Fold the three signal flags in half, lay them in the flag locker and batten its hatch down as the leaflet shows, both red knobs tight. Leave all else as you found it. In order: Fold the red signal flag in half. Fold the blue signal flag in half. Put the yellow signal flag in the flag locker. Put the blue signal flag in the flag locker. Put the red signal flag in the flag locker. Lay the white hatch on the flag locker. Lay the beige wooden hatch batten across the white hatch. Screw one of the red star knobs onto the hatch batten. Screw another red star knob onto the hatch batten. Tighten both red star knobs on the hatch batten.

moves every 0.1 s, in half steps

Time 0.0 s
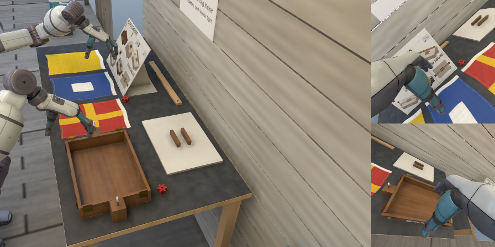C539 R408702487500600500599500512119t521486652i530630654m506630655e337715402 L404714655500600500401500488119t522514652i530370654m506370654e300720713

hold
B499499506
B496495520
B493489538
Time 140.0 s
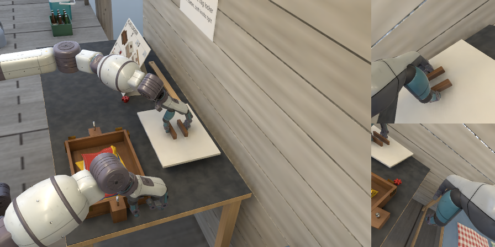C539 R486717417500600500593500537035t521520653i521596655m509554592e369691347 L506736545500600500407500462063t521481653i530398655m506397654e381685596

L484400486e494448499
L468412474e491448505
L445442458e488466516
L429470442e485478522
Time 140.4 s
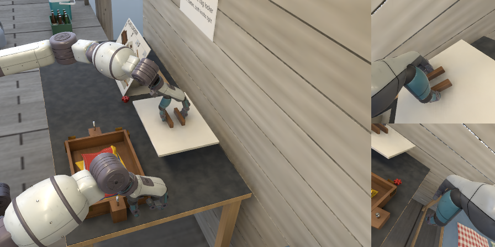C539 R486717417500600500593500537035t521520653i521596655m509554592e369690347 L499719540501600500407501462063t521481653i530398655m506397654e379676597

L420492435e487488522
L420494435e488488518
L418498435e492486511
L417498433e495486505
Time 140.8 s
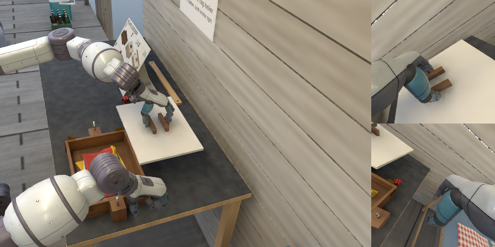C539 R486717417500600500593500537035t521520653i521596655m509554592e369690347 L484718528501600500407501462063t521481653i530398655m506397654e377673601

L418496435e498490500
L418498435e500494498
L420498435e501488492
L417498433e504486487
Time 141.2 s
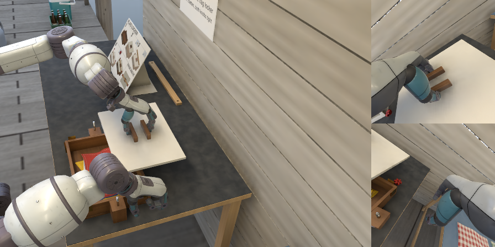C539 R486717417500600500593500537035t521520653i521596655m509554592e369691347 L467718515501600500407501462063t521481653i530398655m506397654e377671601

L417496433e505486481
L417498433e507488479
L419498433e510490472
L422498435e512494470
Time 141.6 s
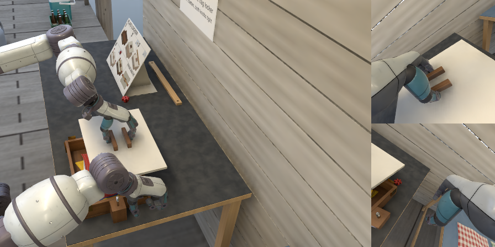C539 R486717417500600500593500537035t521520653i521596655m509554592e369691347 L447718499501600500407501463063t521481653i530398655m506397654e378669597

L427516442e512504474
L440532450e512506474
L465542471e510514482
L488538490e506520497
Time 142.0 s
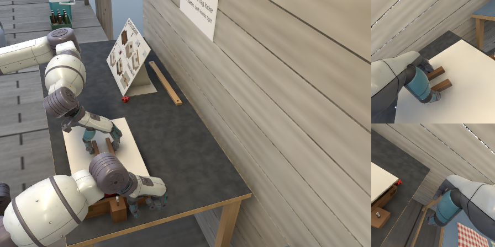C539 R486717417500600500593500537035t521520653i521596655m509554592e369691347 L435724489501600500407501463063t521481653i530398655m506398654e380670591

L500524500e503516504
L500506502e500504502
Le500500500
hold
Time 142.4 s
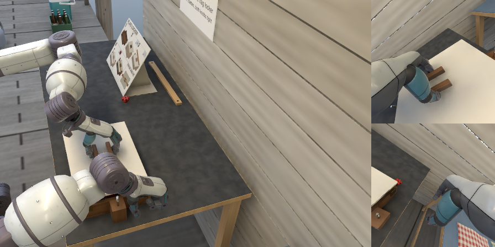C539 R486717417500600500593500537035t521520653i521596655m509554592e369691347 L435728489500600500407500462063t521481653i530398655m506398654e381672592

hold
hold
L500498500498502500500
L500502500
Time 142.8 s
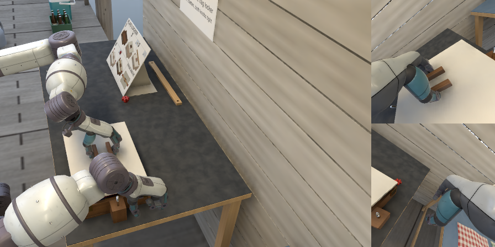C539 R486717417500600500593500537035t521520653i521596655m509554592e369691347 L435728489500600500407500463063t521481653i530398655m506398654e381673592

L500506502
L500508500
L500508500500500498500
L500508500
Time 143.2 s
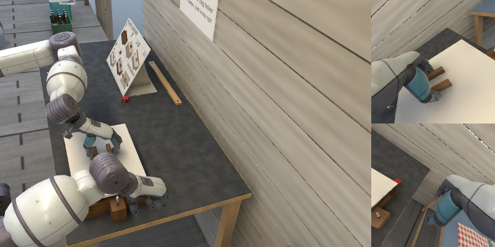C539 R486717417500600500593500537035t521520653i521596655m509554592e369691347 L435731489501600499407500463063t521481653i530398655m506398654e381674592

L500508500
L500508500498500500500
L500508500
L498506500e500498498
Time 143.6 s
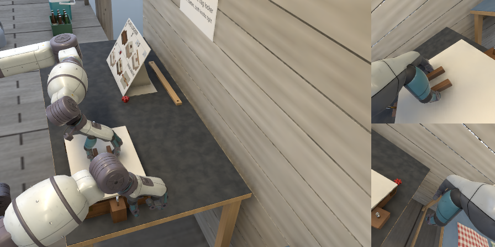C539 R486717417500600500593500537035t521520653i521596655m509554592e369691347 L435733489500600499407500463063t521481653i530398655m506398654e381676593

L498506500
L500506500
L500510500
L498508500
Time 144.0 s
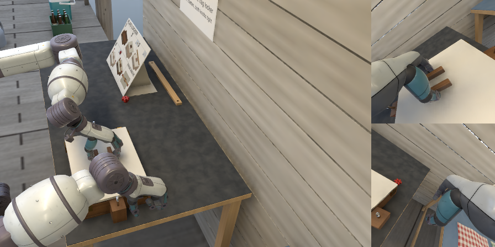C539 R486717417500600500593500537035t521520653i521596655m509554592e369691347 L436735490501600499407500463063t521480653i530397655m506397654e381677593

L498510498
L498506498
L498496500500500500500
hold
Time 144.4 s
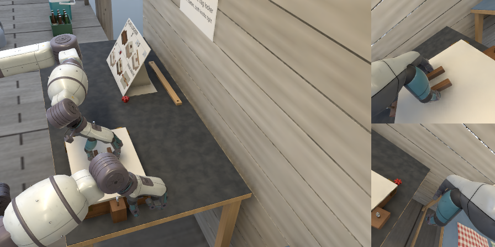C539 R486717417500600500593500537035t521520653i521596655m509554592e369691347 L436736490501600499407500463063t521480653i530397655m506397654e381677593

L498496498
L498496498
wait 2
L498500498t502477496i499516498m501509499
Lt501492499i500505500m500503500
Lt500501500i500499500m500499500
hold
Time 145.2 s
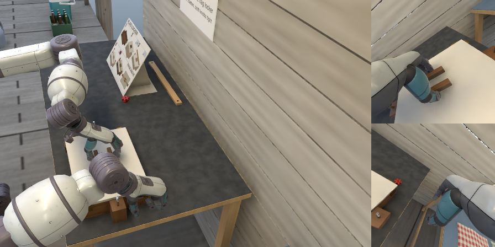C539 R486717417500600500593500537035t521520653i521596655m509554592e369691347 L435736490501600499407500463066t521482653i530395655m506395655e381677593

Lt500501500
Lt500501500i501500500m500499500
Lt500503500i500498500m500498500
Lt500508500i500494500m500494500
Lt500510500i500492500m500493500
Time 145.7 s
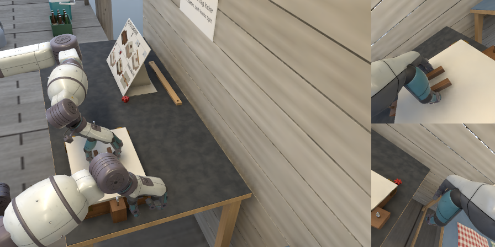C539 R486717417500600500593500537035t521520653i521596655m509554592e369691347 L435736489501600499407500463076t521487653i530391655m506390655e381677593

Lt500507500i500496500m500496500
L500496500i499500500m500501500
L500480500i500503500
L500458500i500503500m500503500
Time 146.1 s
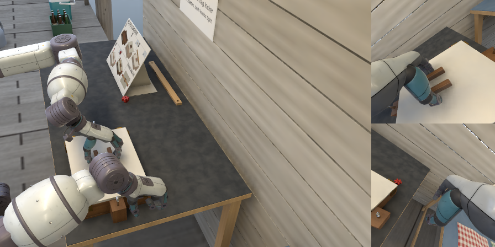C539 R486717417500600500593500537035t521520653i521596655m509554592e369691347 L435733489501600498407500463082t521492653i530389655m506390655e381677593

L500440500i500503500m500503500
L500434500e494462499
L500444500i500502500e493464497
L500458500
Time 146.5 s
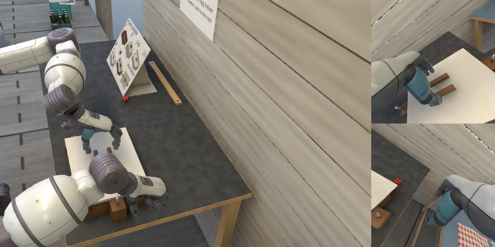C539 R486717417500600500593500537035t521520653i521596655m509554592e369691347 L435720489501600499407500463080t521492653i530392655m506392655e380670593

L500478500
hold
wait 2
Rt500499500i500502500m500500501
Rt500492501i501510501m499499512
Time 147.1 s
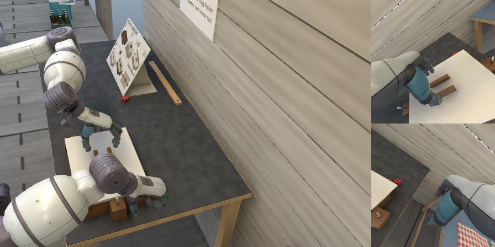C539 R486717417500600500593500537035t521520653i521596655m509554593e369691347 L435719489501600499407500463080t521492653i530392655m506392655e380669592

Rt500480502i501521501m498515540
Rt501476501i505524500m497551557
Rt501476498i505522498m498567547
Rt500485496i507513497m499553520
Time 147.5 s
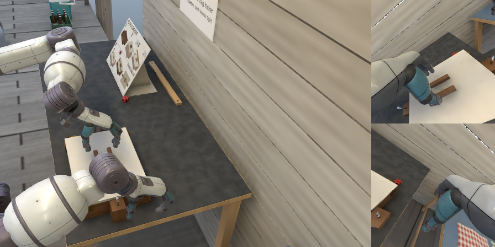C539 R486717417500600500593500537096t522494654i525623655m506597652e369691347 L435719489501600499407500463080t521492653i530392655m506392655e380669592

Rt500492498m500528502
Rm500515499
hold
B501502500
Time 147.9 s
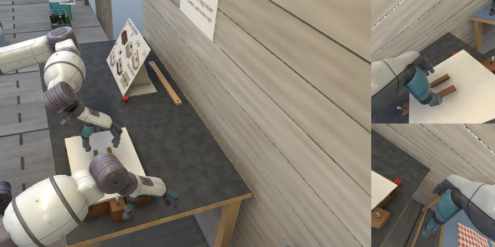C539 R486717417500600500593500537119t522487652i530624655m505628655e369691347 L435719489501600499407500463080t521492653i530392655m506392655e380669592

B504507500
B509515500
B514523499
B517528499
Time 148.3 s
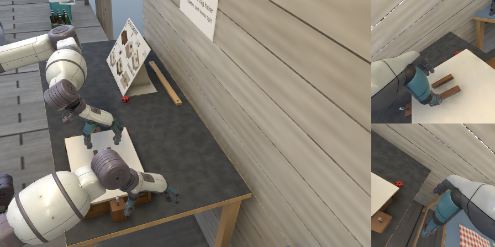C539 R486717422500600501593500537119t522486652i530624655m505630655e370691353 L436719495501600499407500463080t521492653i530392655m506392655e381668599

B519531499
B519531500
B517527499
B513521499
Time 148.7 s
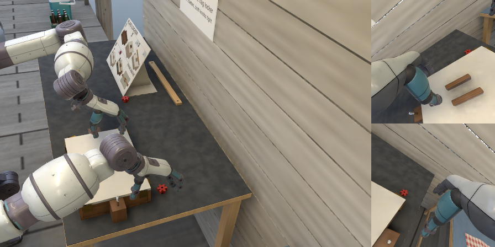C539 R489717438500600500593500537119t522486652i530624655m505630655e372691368 L439719511501600498407500463080t521492653i530392655m506392655e384669613

B508514500
hold
hold
hold
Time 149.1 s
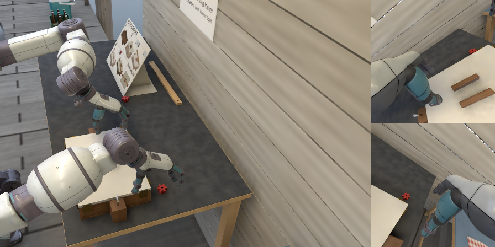C539 R490717442500600500593500537119t522486652i530624655m505630655e373691372 L439719515501600498407500463080t521492653i530392655m506392655e384669618

hold
hold
hold
hold
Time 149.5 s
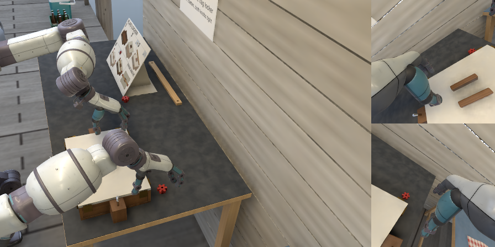C539 R490717441500600500593500537119t522486652i530624655m505630655e373691372 L439719514501600499407500463080t521492653i530392655m506392655e384669617

hold
hold
R504504528t500508501i500501499m500497500 L490500528t500497500i500503500m500504500
R507508562t500511501i500497499m500493500 L480498559t500493500i500506500m500507500
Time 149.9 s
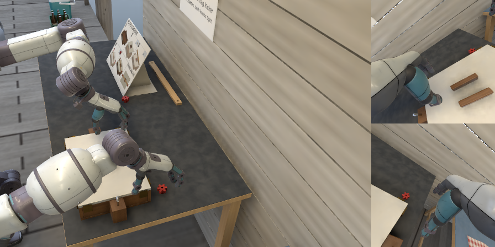C539 R490717441500600500593500537119t522487652i530624655m505630655e374690372 L439719514501600499407500464079t521492653i530392655m506392655e383669619

R510510598t500513501i500494499m500490500 L469498592t500490500i500509500m500510500e460502587
R513512617t499511500i500494499m500489500 L462498611t500489500i500510500m500511500e446498601
R515514629t499511500i500493499m500489500 L457496622t500490500i500505500m500505500e434504613
R515516631t500511500i500492500m500489500 L456498624t500497500i500505500m500505500e426510612
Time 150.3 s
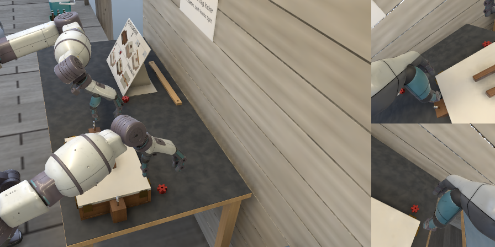C539 R493720466500600500593500537091t521504653i530615655m506616654e386689381 L431718538502600499407501463055t521480653i530404655m506405655e372669640

R516516633t500511500i500490500m500489500 L456498626t500498500i500504500m500503500e417512609
R516516633t500511500i500490500m500489500e575488570 L456498626t500501500i500502500m500501500e408512605
R516514633500498500500t500510500i500489500m500489500e574486576 L454496626502500502500t501492499i500506499m500503499e399510600
R516514633t500509500i500489500m500489500e573488580 L454496626t500498500i500501500m500501500e397510594
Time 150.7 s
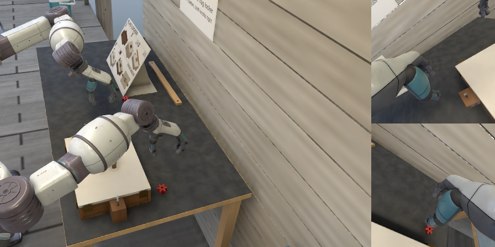C539 R496723494499600500593500537065t521517653i529603655m506602655e402686395 L422717564502600499407501464050t522477653i530407655m506407654e353672663

R513520631t500506500i500490500m500490500e569492585 L454498626t500496500i500503500m500502500e390518591
R516516633t500504500i500496500m500498500 L456496628500498502500t500502500i500498500m500499500e381520582
R516516633t500497500m500499500 L456496628i500499500e374520575
R516516633t501500500i500498500m500498500 L456498626500500502500t500502500e370520566
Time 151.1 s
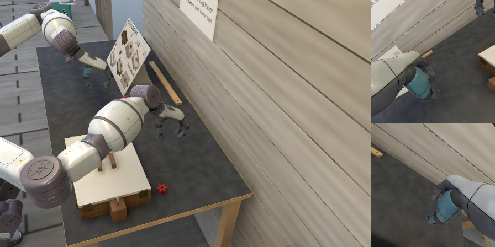C539 R500727523499600500593501538052t521523653i529594655m506595655e417685415 L412717591501600499407501463047t522475653i530408655m506408654e327676681

R516514633t500506499i500495499m500497499 L454496626e367520556
R516514633500500498500t501516497i500489498m500494498 L454496626e364522548
R515516631t500501500i501500500m500499500 L456496626e364524538
R515516631 L456498624e369522527
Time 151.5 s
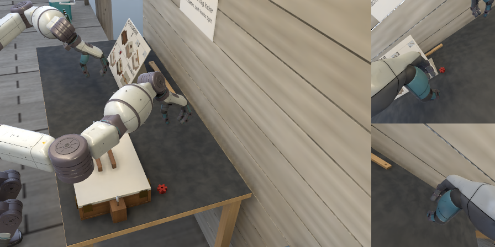C539 R503730551499600500593501538037t522532652i530587654m506590653e428684438 L403716618500600499407500463048t522476653i530408655m506407654e298681692

R516516633500500500500i500505501 L459498617
R516514633 L463496605
R516516633 L472498581
R517516629t500499500 L480500556502500502500
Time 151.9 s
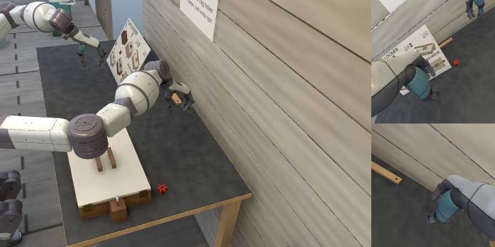C539 R506734580498600499593502538047t521524653i530592654m506592654e433685466 L395716640500600499407500463048t522476653i530408655m506407654e276686694

R516514621 L490500530
R514512607
R513508585499498496500
R509506561
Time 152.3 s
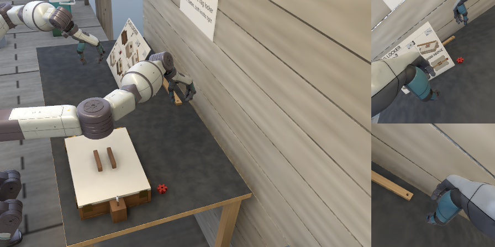C539 R509737603498600499592502538048t521524653i530592654m506592654e433686490 L394716644500600500407500463048t522476653i530408655m506407654e273686694

R504502530502500498500
R503500508
hold
hold
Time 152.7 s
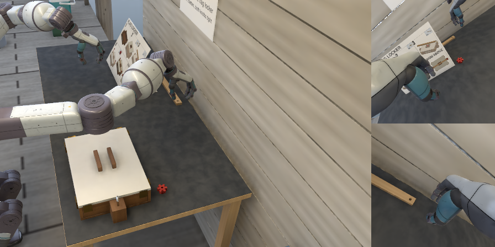C539 R510737607499600499592502538048t521524653i530592654m506592654e432687495 L394716644500600500407500463048t522476653i530408655m506407654e273686694

R495512521
R491522546
R487532565
R486534571500502500500
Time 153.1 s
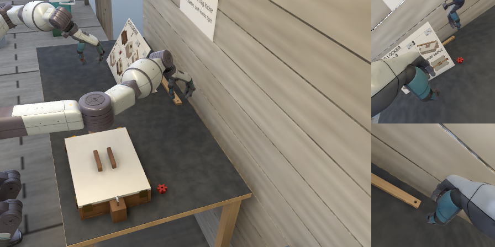C539 R508741615498600500592502538048t521524653i530592654m506592654e431689502 L394716644500600500407500463048t522476653i530408655m506407654e273686694

R485538573
R486538569500502498500
R489544552
R494548531
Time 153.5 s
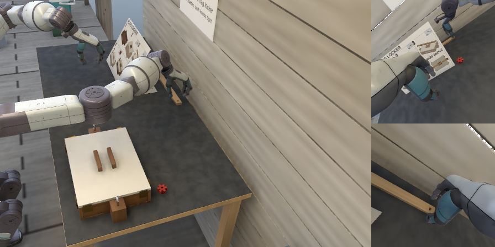C539 R505748628498600499593502537048t521524653i530592654m506592654e427693517 L394716644500600500407500463048t522476653i530408655m506407654e273686694

R500546512
R500538502
R498520500
hold
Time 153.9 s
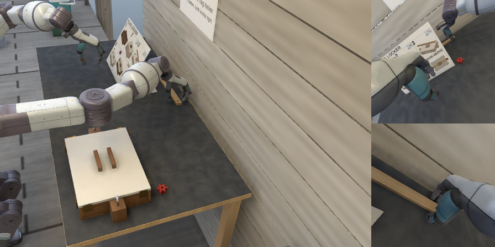C539 R505757630499600499593502537048t521524653i530592654m506592654e426697519 L394716644500600500407500463048t522476653i530408655m506407654e273686694

hold
hold
R502504500
R502508500
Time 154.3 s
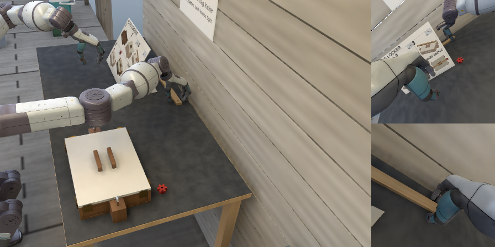C539 R505757630499600499593501537048t521524653i530592654m506592654e426697519 L394716644500600500407500463048t522476653i530408655m506407654e273686694

hold
Ri500501500
hold
hold
R506486483i500502501
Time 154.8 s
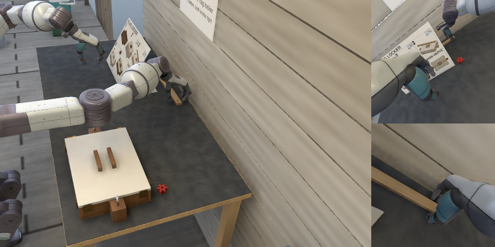C539 R505757630499600500593501537048t521524653i530591654m506592654e426697519 L393716644500600500407500463048t522476653i530408655m506407654e273686694

R513466466
R523442448i501500500
R522434444i500499499
R519444451
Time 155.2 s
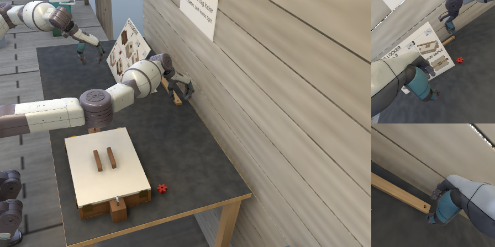C539 R509747621499600500593501537048t521524653i530592655m506592654e429692510 L394716644500600500407500463048t522476653i530408655m506407654e273686694

R513460466
R508482483
hold
hold
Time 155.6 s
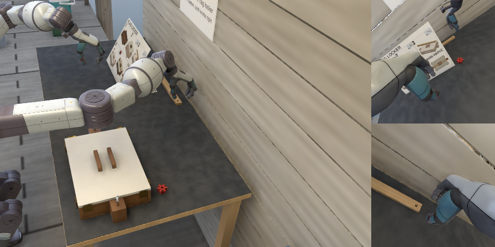C539 R511742616499600500593501537048t521524653i530592654m506592654e430689506 L394716644500600500407500463048t522476653i530408655m506407654e273686694

hold
R491508520
R482518539
R476532554
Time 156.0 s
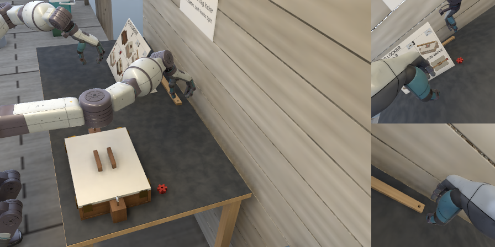C539 R509744620499600500593501537048t521524653i530592654m506592654e430690509 L394716644500600501407500463048t522476653i530408655m506407654e273686694

R476538556
R482544541500498500500
R489546522
R495542509
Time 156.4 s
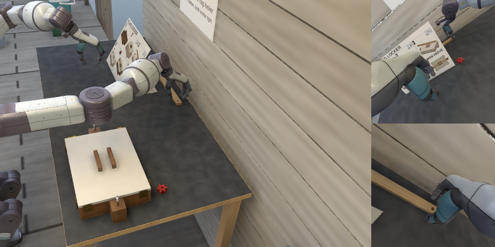C539 R505751629499600499593502538048t521524653i530592654m506592654e427694517 L393716644500600500407500463048t522476653i530408655m506407654e273686694

R498534502
R502518500
hold
Ri500500501
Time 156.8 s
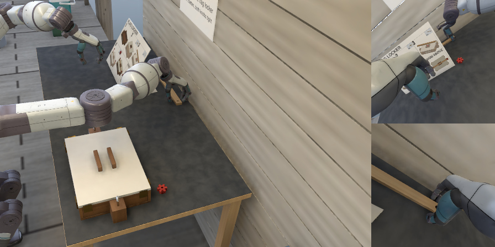C539 R505757629499600499593501538048t521524653i530592654m506592654e427697517 L394716644500600500407500463048t522476653i530408655m506407654e273686694

hold
hold
R500504500
R500508500
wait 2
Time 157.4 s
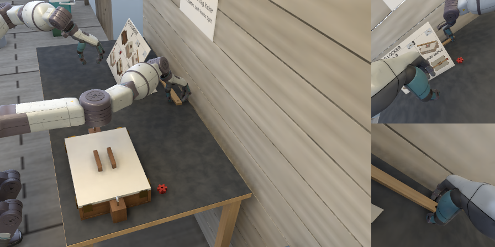C539 R505757629499600500593501538048t521524653i530592655m506592654e427697517 L393716644500600500407500463048t522476653i530408655m506407654e273686694

hold
R506488483
R513468466i501501499
R521444448
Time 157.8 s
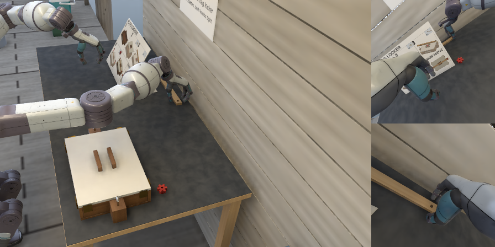C539 R507753625499600500593501538048t521524653i530592654m506592654e428695514 L394716644500600500407500463048t522476653i530408655m506407654e273686694

R522434444
R519442451i499500500
R513460466
R506482485
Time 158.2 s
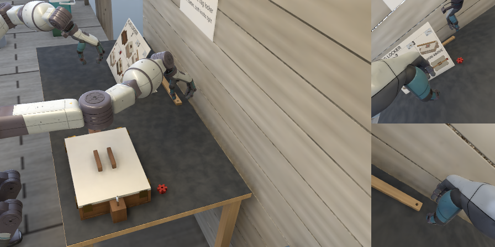C539 R510742615499600500593501538048t521524653i530592654m506592654e431689505 L393716644500600500407500463048t522476653i530408655m506407654e273686694

R503494495
hold
R500500500
R499502504
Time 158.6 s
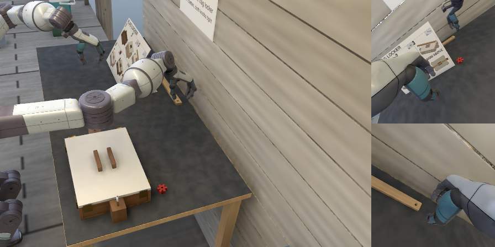C539 R510742615499600500593501538048t521524653i529592654m506592654e431689504 L394716644500600500407500463048t522476653i530408655m506407654e273686694

R491510522
R484520541
R478528556
R477534560
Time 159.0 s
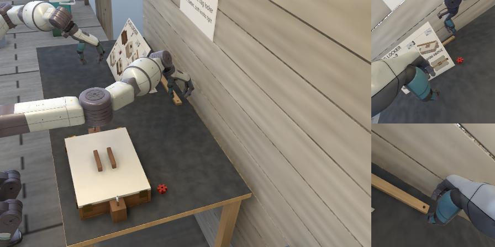C539 R507746624498600500592502538048t521524653i529592654m506592654e429691511 L394716644500600500407500463048t522476653i530408655m506407654e273686694

R482544545
R490548526
R498542510
R498534502
